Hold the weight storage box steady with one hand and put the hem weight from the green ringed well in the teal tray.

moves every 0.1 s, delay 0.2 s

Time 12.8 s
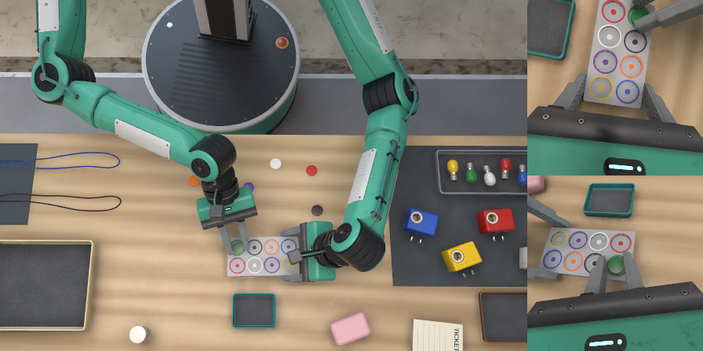C576 R489750274520567428404500473024e398727360 L513754272447585499498500600080e569738356

hold
R500501501
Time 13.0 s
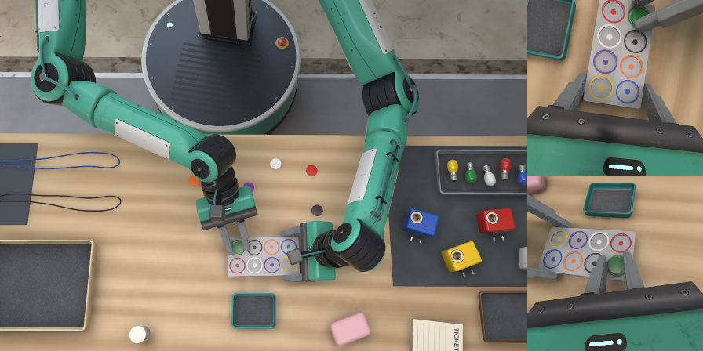C576 R489750274521567429404500472023e398727360 L513754272447585499498500600080e569738356

R498501500
R497499500
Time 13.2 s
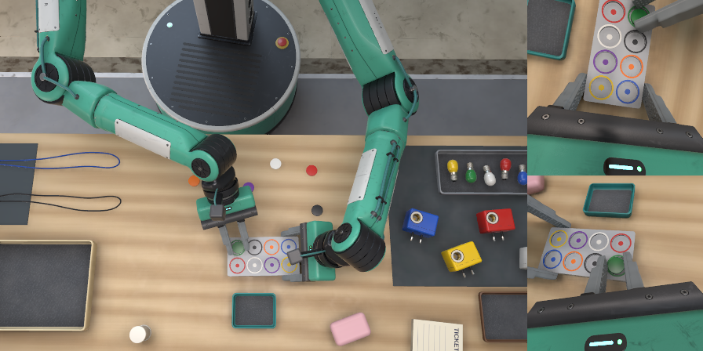C576 R489750274520566428404500473023e398727360 L513754272447585499498500600080e570738356

R497495500
R498489500
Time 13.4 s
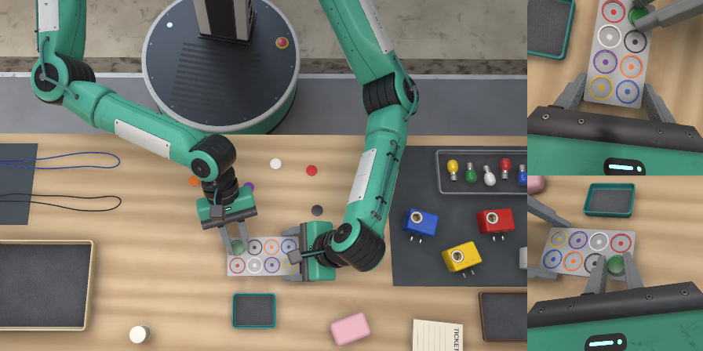C576 R489750274521567428404500472023e397727360 L513754272447585499498500600080e569738356

R499483501
R500485502
